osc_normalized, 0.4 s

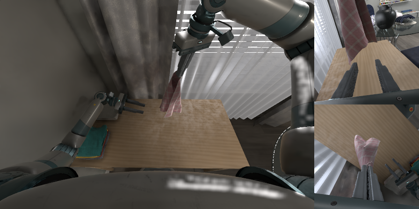R 507 -101 1297, 12 12 -98, -50 86 5, 2. L 508 97 1009, -11 -95 -29, -99 11 0, 44. Base. Head 0 54. Camera 128 0 1592, 58 0 -82, 0 -100 0

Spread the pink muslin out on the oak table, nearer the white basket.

[0.038, -0.003, -0.001, 0.001, 0.008, -0.227, 0.97, -0.061, -0.014, 0.016, -0.015, 0.003, 0.095, 0.31, 0.000, 0.000, 0.000, 0.000, 0.000]
